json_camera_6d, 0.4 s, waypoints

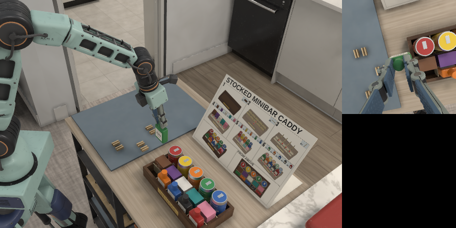R -36 23 1201, 18 62 76, 59 55 -59, 19. Base. Camera 1909, 2 -74 -67
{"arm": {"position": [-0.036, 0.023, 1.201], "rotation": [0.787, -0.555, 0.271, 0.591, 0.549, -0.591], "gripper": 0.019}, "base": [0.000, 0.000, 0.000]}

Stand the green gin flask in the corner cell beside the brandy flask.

{"arm": {"position": [-0.058, 0.085, 1.121], "rotation": [0.791, -0.549, 0.270, 0.584, 0.548, -0.598], "gripper": 0.009}, "base": [0.000, 0.000, 0.000]}
